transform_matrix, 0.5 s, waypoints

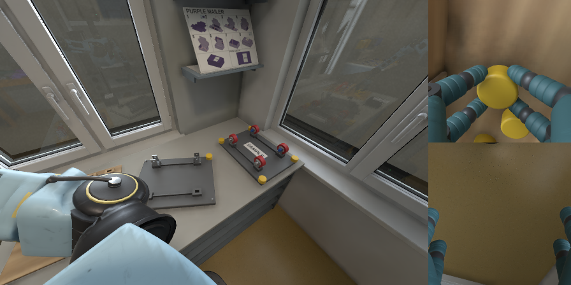R 172 -337 650, 1 0 -100, 99 16 1, 112, tips 19 -66 131, 19 66 131, -19 66 131, -19 -66 131. L -102 616 715, 1 12 -99, -11 -99 -12, 17, tips 19 15 129, 19 -19 130, -19 -20 130, -19 16 130. Base. Head 44 41. Camera 110 59 1341, 54 53 -65, 70 -72 0
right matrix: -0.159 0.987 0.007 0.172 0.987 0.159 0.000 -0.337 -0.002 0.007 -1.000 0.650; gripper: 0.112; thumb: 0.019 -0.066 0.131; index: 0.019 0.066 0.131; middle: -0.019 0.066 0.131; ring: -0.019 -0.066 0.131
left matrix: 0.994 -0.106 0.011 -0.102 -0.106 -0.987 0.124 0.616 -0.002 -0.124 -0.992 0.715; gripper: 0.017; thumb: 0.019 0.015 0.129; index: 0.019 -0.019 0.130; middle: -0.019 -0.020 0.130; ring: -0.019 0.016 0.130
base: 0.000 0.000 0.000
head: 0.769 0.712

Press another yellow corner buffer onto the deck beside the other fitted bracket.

right matrix: -0.159 0.987 0.005 0.173 0.987 0.159 0.000 -0.337 -0.001 0.005 -1.000 0.650
left matrix: 0.981 -0.191 0.023 0.012 -0.193 -0.974 0.115 0.671 0.001 -0.117 -0.993 0.775; gripper: 0.002; thumb: 0.019 0.003 0.125; index: 0.019 0.002 0.121; middle: -0.019 0.002 0.121; ring: -0.019 -0.005 0.120
base: 0.000 0.000 0.001
head: 0.766 0.714
